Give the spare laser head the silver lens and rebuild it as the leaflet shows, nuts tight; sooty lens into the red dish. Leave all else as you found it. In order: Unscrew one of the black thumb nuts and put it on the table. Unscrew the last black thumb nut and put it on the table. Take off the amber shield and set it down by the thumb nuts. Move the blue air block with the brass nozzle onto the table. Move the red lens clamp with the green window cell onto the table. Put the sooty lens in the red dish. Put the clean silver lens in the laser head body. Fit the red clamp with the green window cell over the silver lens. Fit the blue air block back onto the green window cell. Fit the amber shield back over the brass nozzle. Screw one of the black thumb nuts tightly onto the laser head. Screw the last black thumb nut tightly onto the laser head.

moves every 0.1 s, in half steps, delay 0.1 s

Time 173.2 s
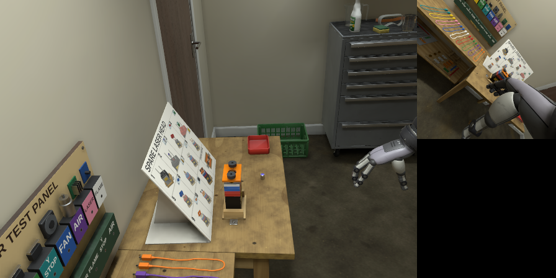C530 R587629407500600500403500526081t513490603i518589604m503590605r489590602e633545461

hold
B503499505
B512495519
B524491537
B534487551
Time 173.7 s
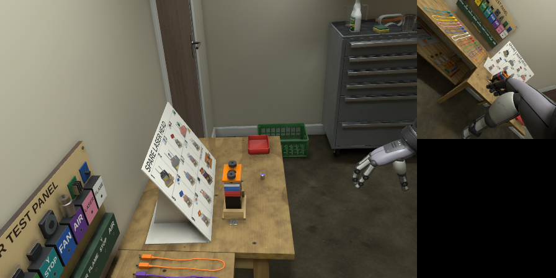C530 R586628405499600500403499522081t513490603i518589604m503590605r489590602e630545462

B540486560
B541486562
B537487558
B530489547
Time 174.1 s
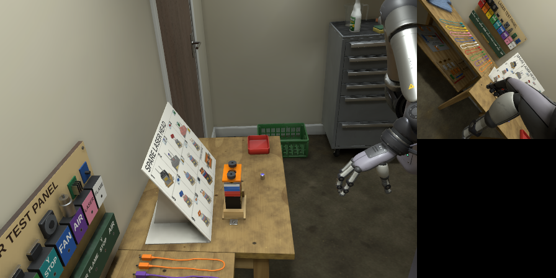C530 R575629402500600500400500505081t513490603i518589604m503590605r489590602e611545465

B520493531
B508497513
hold
hold
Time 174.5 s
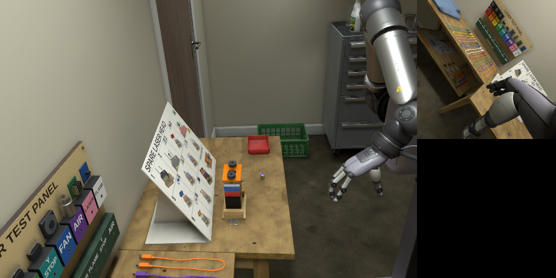C530 R571629399500600500400500497081t513490603i518589604m503590605r489590602e600545464

hold
hold
hold
hold
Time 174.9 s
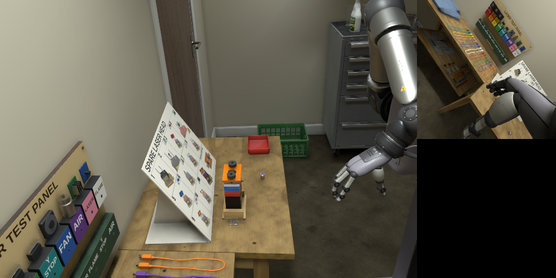C530 R572629399500600500400500497081t513490603i518589604m503590605r489590602e600545464

hold
hold
Ri499500500m500494500r500499500
Ri497500500m500472495r500483501
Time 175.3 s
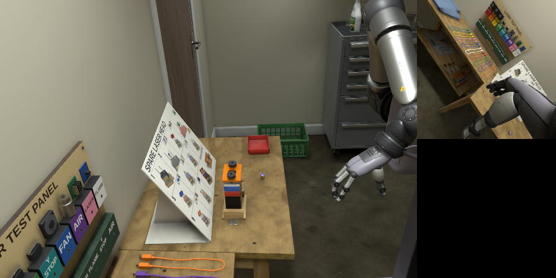C530 R572629399500600500400500497081t513490603i518589604m503589605r489590602e600545464

Ri496500500m501453477r501456489
Ri496500500m502457464r502447464
Rm502476467r502464455
Rr501487466
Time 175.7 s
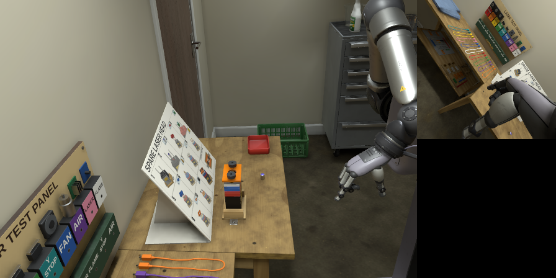C530 R572629399500600500400500497062t513490603i513588604m505540577r491538580e600545464

Rm500498492
Rm500499495
R497500503t500504501i500496501m500500496r500501498
R485500513500504500500t500512501i500488501e507496505
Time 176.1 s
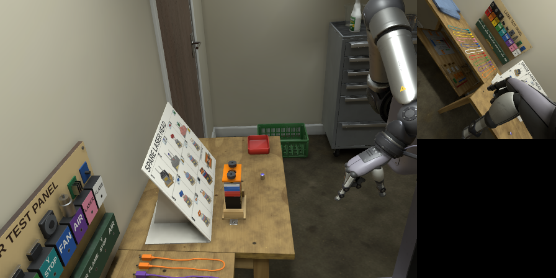C530 R572629399500600500400500497060t513490603i513587604m505536564r491533557e600545464

R467500527500508500500t500512501i500488501e508494512
R444500548500512500500t500513500i500491499e510490520
R423500564500516500500t500511500i500492499e506490527
R406500578500520500500t500512500i500490500e481496541
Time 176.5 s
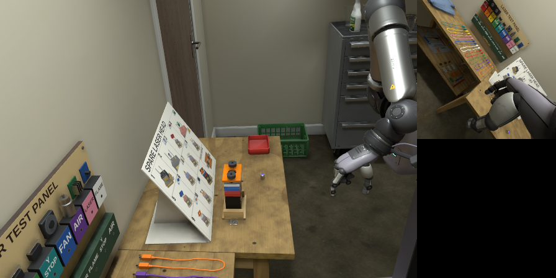C530 R566629404500600500400500502038t513504605i513573605m505537562r491534555e601544466

R400500584500522500500t500508500i500493500e444508561
R396500588500522500500t501526495i502476495m500500498r500500498e419522575
R395502589500522500500t500502500i500498500m501500500r500499500e427524574
R395502589501522501500t500507499i500492499e446522562
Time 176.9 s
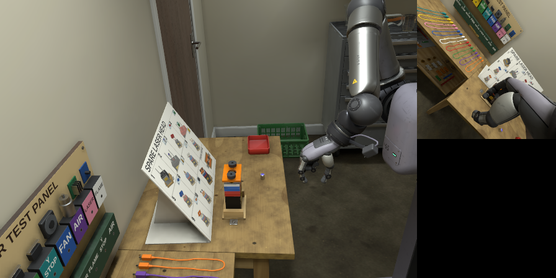C530 R549629418500600499401500514010t513523603i514555604m505537561r491534555e594545475

R397502589501524501500t500491502i499509502m500500501r500500501
R399502588501524501500t500494501
R398502586500522500500
R399500585500522500500e468522536
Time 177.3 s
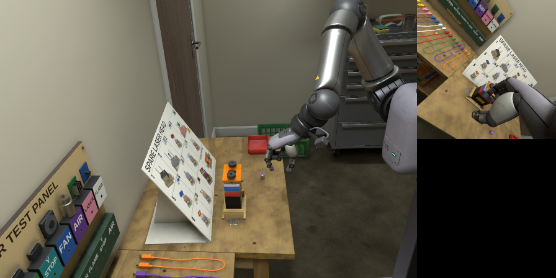C530 R531629433500600500404500528020t513517605i513562606m505537562r491534555e586549485

R403500581501522501500e467524532
R421500568501518501500
R441500551501514501500
R464500529
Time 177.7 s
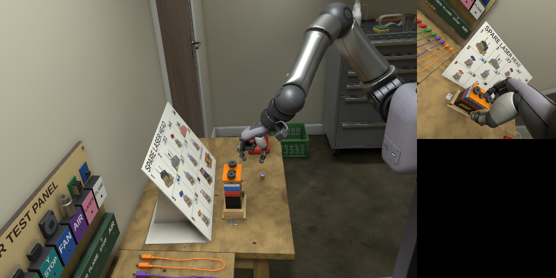C530 R516629446500600500408500538022t513515605i513563606m505537562r491534555e581552491

hold
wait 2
R501498499
hold
hold
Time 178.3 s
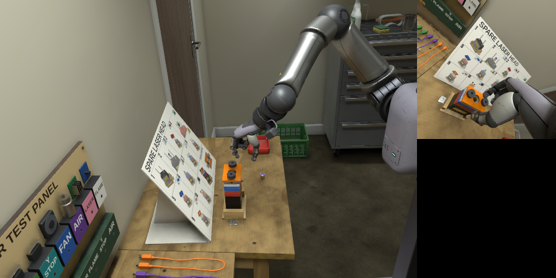C530 R512630449500600500409500541022t513515605i513563606m505537562r491534555e580554492

hold
R503496497
R504496496
hold
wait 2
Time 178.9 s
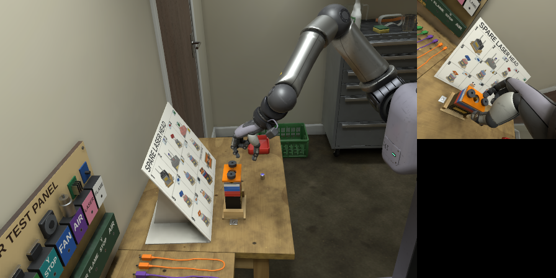C530 R513629449500600500409500541022t513515605i513563606m505537562r491534555e580553492

hold
R490496501500514500500
R480494502500528500500
R472494501500538500500
R469498501500542500500
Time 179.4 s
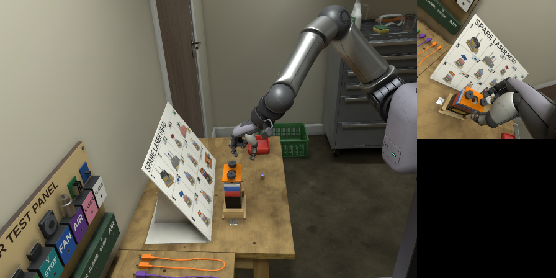C530 R511629449500600500413500549022t513515605i513563606m505537562r491534555e579554490

R467504502500544500500
R470510503500544500500e470530460
R473516503500544500500e468534461
R477524502500544500500e468536461
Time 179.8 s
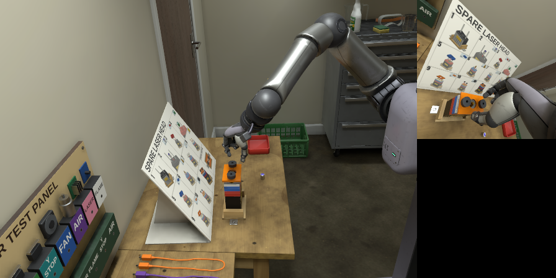C530 R505630450500600500428500570022t513515605i513563606m505537562r491534555e575557483

R484528501501544501500e471536459
R489532499501544501500
R494532500500544500500
R496534501500542500500
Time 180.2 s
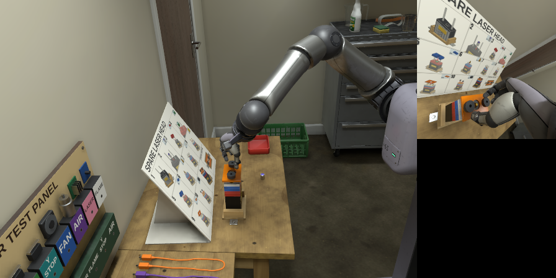C530 R502634450500600500449500586022t513515605i513563606m505537562r491534555e570563476

R497536500500538500500
R500540500500530500500
R501538499500518500500
R503536500
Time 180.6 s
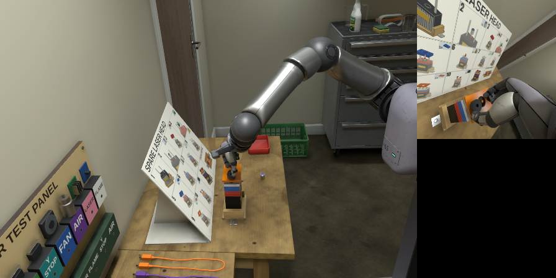C530 R502641450500600500468501595022t513515605i513563606m505537562r491534555e566569471

R501524499
hold
R501502499
hold
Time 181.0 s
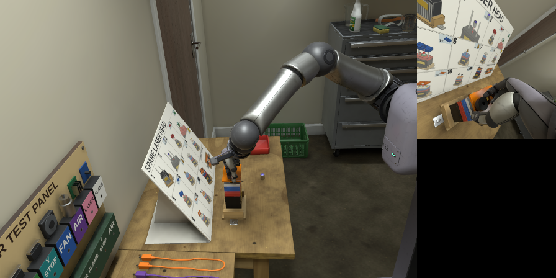C530 R502645450500600500470500595022t513515605i513563606m505537562r491534555e565572470

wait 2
Rt500506500i500495500
Ri500494500
Rt500506500i500494500
R503496500t500506500i500494500
Rt500505500
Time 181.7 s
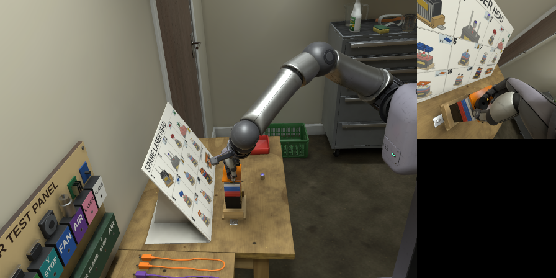C530 R502645450500600500470500595013t513521605i513558606m505537562r491534555e565572470

Rt500505500i500499500
Rt500504498i501494498
Rt500509497i501488497m500500498r500500498
Rt501513496i502483495m500500497
R501498499t501514496r500500497
Rm500500497
Rr500500498
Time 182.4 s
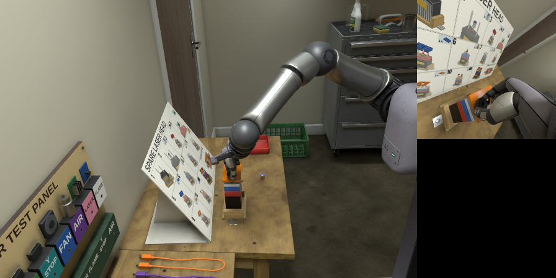C530 R501645451500600500470500595010t513524604i513555606m505537559r491534553e565572470

R501498499500494500500m500500497r500500498
R501498499500468500500e506482522
R501498499500438500500m500500497r500500498
R503498500500416500500
R501498499500406500500m500500498r500501498e522458561
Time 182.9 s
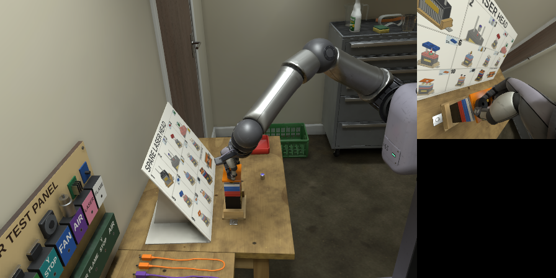C530 R501645450500600500456500590010t513524604i512555606m505537556r491534550e566569473

R501498499500402500500
R501498499500402500500
R501498499499402501500t499514495m500501499r500501498e514482581
R501498499499408501500
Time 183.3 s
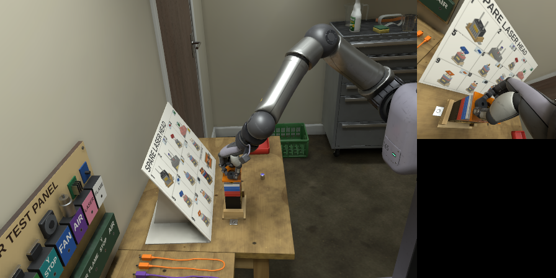C530 R502645450501600500415500552010t514523605i513555605m505537554r491535549e570563483

R501498499499434501500
R501498499500464500500
hold
R501498499
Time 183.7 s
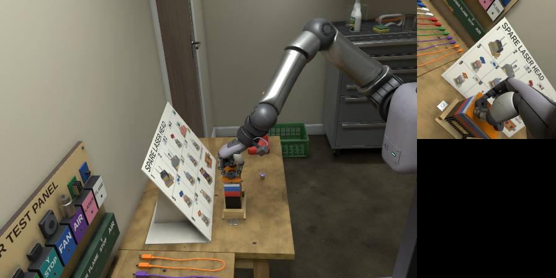C530 R502645450500600500401500512010t514523604i513554605m505538553r491536547e571562493

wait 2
Rt500508498i501493498
Rt500499500i500499500
Rt500498500i500501500
Rt500497500i500503500
Rt500497500i500504500
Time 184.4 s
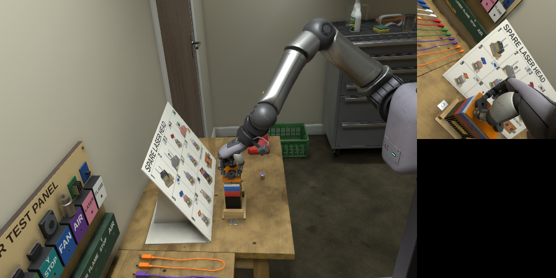C530 R502645450500600500401500511013t513521604i512556606m505538553r491536547e571562494

Rt500493500i500508500m500499502r500499502
Rt499495500m500500505r500499504
Ri500504500m500500505r500499506
Rm500500505r500499505
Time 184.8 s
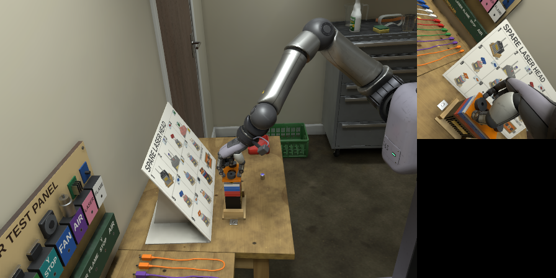C530 R502645451500600500401500511022t513516604i512563606m505537555r491535549e571562494

Rm500500504r500499504
R504498499m500499504r500500503
R510500499
R519500491
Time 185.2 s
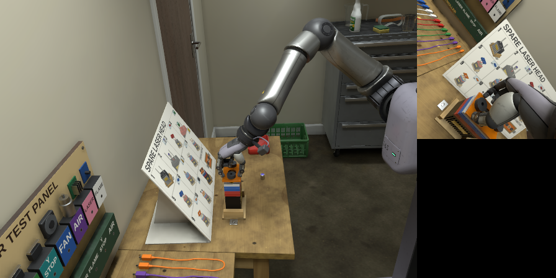C530 R502645451500600500401500511023t512515604i512564606m505537561r491534554e571562494

R527500479
R533498471
R540498472
R545498484i501495499e514486498
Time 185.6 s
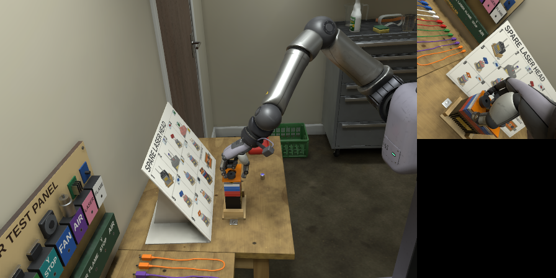C530 R505645448500600500401500511025t512515604i512568606m505536562r491534555e572560492

R544498507i501492499
R531498529i500490499
R512498546i499492499
R490500549
